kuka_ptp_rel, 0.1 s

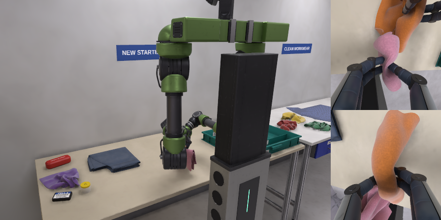R joints 2 1 90 60 -93 90, 468 -94 118, 0 34 -94, 0 -94 -34, 10, tips 0 -13 144, 12 13 145, -12 14 145. L joints -28 -18 119 46 -70 114, 334 -27 168, 9 -25 -96, 2 -97 25, 6, tips 0 12 143, 12 -11 145, -12 -11 144. Torso joints 788. Base. Camera -757 761 815, 82 -49 -28, -51 -86 0

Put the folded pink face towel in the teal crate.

R: GRIP(0.0)
L: PTP_REL {A1 -0.08, A2 -0.03, A3 0.08, A4 -0.05, A5 0.02, A6 0.09}
L: GRIP(0.0)
